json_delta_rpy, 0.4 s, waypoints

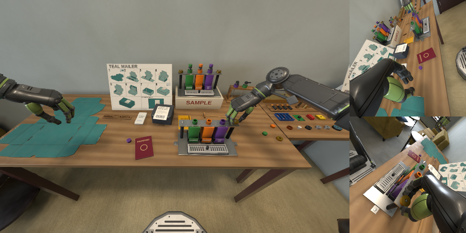R 494 -287 140, 0 1 -100, -14 99 1, 24, tips 15 26 124, 25 65 125, 6 66 125, -10 40 66, -21 39 60. L 399 399 237, 0 0 -100, -47 88 -1, 14, tips 15 -32 124, 23 -61 126, 7 -61 125, -10 -40 66, -21 -39 59. Base. Head 0 43. Camera 105 1 528, 73 0 -68, 0 -100 0

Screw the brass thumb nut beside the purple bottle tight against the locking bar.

{"right": {"position": {"x": -0.8, "y": -1.0, "z": -1.3}, "rotation": {"roll": -0.6, "pitch": 0.0, "yaw": -23.1}, "grip": 0.12, "thumb": {"thumb_x": 0.8, "thumb_y": 12.3, "thumb_z": -3.1}, "index": {"index_x": -1.8, "index_y": -6.3, "index_z": -2.0}, "middle": {"middle_x": 0.0, "middle_y": -5.5, "middle_z": -1.7}, "ring": {"ring_x": 0.0, "ring_y": 0.0, "ring_z": -1.0}, "little": {"little_x": 0.8, "little_y": -0.1, "little_z": -0.6}}, "left": {"position": {"x": 0.4, "y": 0.5, "z": -0.4}, "rotation": {"roll": 0.1, "pitch": 0.1, "yaw": 0.0}, "thumb": {"thumb_x": 0.0, "thumb_y": -0.2, "thumb_z": 0.0}, "index": {"index_x": -0.2, "index_y": -0.6, "index_z": -0.3}, "middle": {"middle_x": 0.0, "middle_y": -0.5, "middle_z": -0.7}, "ring": {"ring_x": 0.0, "ring_y": -0.1, "ring_z": 0.1}, "little": {"little_x": 0.2, "little_y": 0.1, "little_z": -0.1}}, "base": {"forward": 0.1, "left": -0.1, "turn_left": 0.0}, "head": {"pan": 0.1, "tilt": 0.0}}
